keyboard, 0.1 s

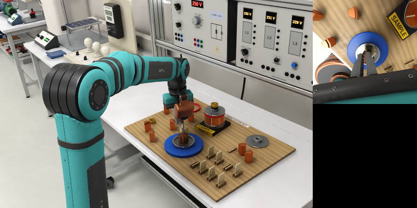R 33 680 1113, 0 100 0, 98 0 21, 9. Camera 796, -4 47 88, 100 9 0

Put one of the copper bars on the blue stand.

> a19 f1 w3
